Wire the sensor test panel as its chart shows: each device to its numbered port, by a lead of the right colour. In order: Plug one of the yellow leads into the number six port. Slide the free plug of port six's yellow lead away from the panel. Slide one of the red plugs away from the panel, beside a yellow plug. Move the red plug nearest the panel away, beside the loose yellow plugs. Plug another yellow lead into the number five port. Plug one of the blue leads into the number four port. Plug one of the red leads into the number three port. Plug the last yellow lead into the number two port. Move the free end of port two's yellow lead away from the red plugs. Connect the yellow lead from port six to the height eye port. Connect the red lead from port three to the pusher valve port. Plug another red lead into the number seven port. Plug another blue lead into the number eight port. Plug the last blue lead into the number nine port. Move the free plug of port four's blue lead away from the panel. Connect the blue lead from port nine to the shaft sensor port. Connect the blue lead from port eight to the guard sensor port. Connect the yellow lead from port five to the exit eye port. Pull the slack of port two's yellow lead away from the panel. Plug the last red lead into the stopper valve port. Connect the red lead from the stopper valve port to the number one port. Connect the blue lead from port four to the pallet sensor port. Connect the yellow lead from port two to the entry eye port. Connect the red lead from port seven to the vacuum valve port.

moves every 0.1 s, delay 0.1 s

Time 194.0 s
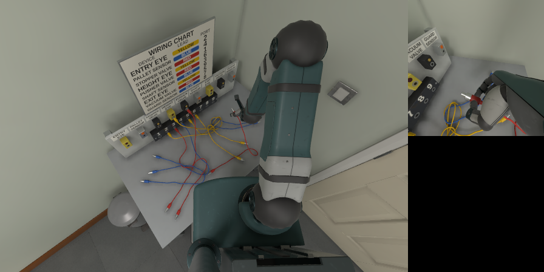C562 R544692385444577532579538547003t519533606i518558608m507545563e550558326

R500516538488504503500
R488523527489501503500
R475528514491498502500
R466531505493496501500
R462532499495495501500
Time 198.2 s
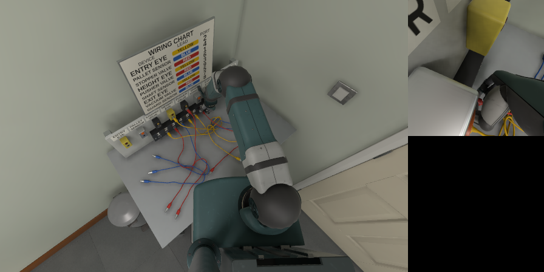C562 R500725408440580494571557542002t516534606i518558608m507545563e525598344

hold
hold
hold
hold
hold
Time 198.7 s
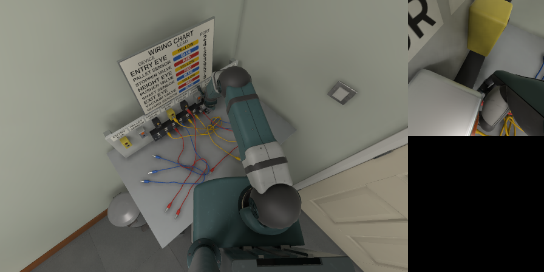C562 R500725408440580494571557542002t515535606i518558608m507545563e525598344

R497499505
R498500504
R498501504
R497501505
R496501506
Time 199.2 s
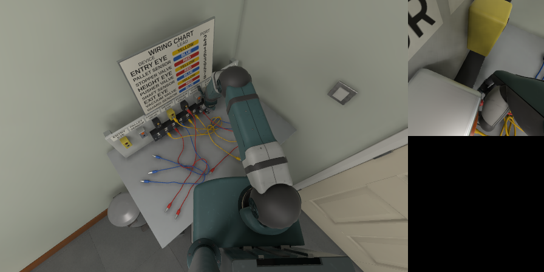C562 R500725408440580494571556542002t515535606i518558608m507545563e525598344

R494501508
R493501510
R492501511
hold
R494500509501499500500
